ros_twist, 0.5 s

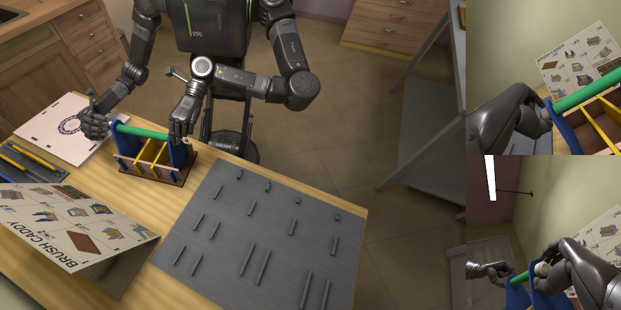R 458 -247 180, 9 100 3, 76 -9 65, 38, tips 15 20 124, 21 73 126, 4 73 125, -12 74 122, -28 76 109. L 477 -8 185, 41 -17 -90, -91 6 -42, 14, tips 15 -25 124, 15 -64 125, 7 -45 63, -10 -43 56, -22 -42 51. Base. Camera 868 255 720, -56 -12 -82, -19 98 -1

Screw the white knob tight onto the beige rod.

right_twist: {linear: {x: 0.000, y: 0.000, z: -0.001}, angular: {x: 0.01, y: 0.04, z: 0.00}}
right_gripper: {position: 0.024}
right_thumb: {thumb_x: 0.000, thumb_y: 0.015, thumb_z: 0.000}
right_index: {index_x: -0.002, index_y: -0.019, index_z: 0.000}
right_middle: {middle_x: 0.000, middle_y: -0.015, middle_z: 0.000}
right_ring: {ring_x: 0.000, ring_y: -0.016, ring_z: -0.001}
right_little: {little_x: 0.000, little_y: -0.013, little_z: 0.000}
left_twist: {linear: {x: -0.001, y: -0.001, z: 0.000}, angular: {x: 0.00, y: 0.00, z: 0.00}}
left_gripper: {position: 0.000}
left_thumb: {thumb_x: 0.000, thumb_y: 0.000, thumb_z: 0.000}
left_index: {index_x: 0.000, index_y: 0.000, index_z: 0.000}
left_middle: {middle_x: 0.000, middle_y: 0.000, middle_z: 0.000}
left_ring: {ring_x: 0.000, ring_y: 0.000, ring_z: 0.000}
left_little: {little_x: 0.000, little_y: 0.000, little_z: 0.000}
cmd_vel: {linear: {x: 0.000, y: 0.000}, angular: {z: 0.000}}
